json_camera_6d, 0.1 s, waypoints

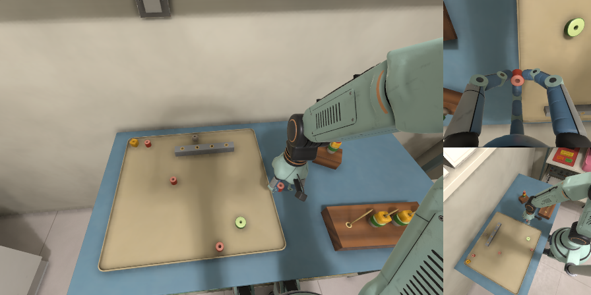R 185 118 626, -1 62 79, -89 -36 27, 19, tips 0 -18 147, 16 9 147, -14 8 146. Base. Camera 1469, 0 -62 -79
{"arm": {"position": [0.185, 0.118, 0.626], "rotation": [-0.450, 0.699, -0.555, -0.893, -0.360, 0.271], "gripper": 0.019, "thumb": [0.000, -0.018, 0.147], "index": [0.016, 0.009, 0.147], "middle": [-0.014, 0.008, 0.146]}, "base": [0.000, 0.000, 0.000]}

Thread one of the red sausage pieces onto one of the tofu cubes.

{"arm": {"position": [0.235, 0.116, 0.607], "rotation": [-0.451, 0.700, -0.555, -0.893, -0.356, 0.276], "gripper": 0.005, "thumb": [0.000, -0.014, 0.145], "index": [0.012, 0.007, 0.144], "middle": [-0.010, 0.006, 0.144]}, "base": [0.000, 0.001, 0.000]}
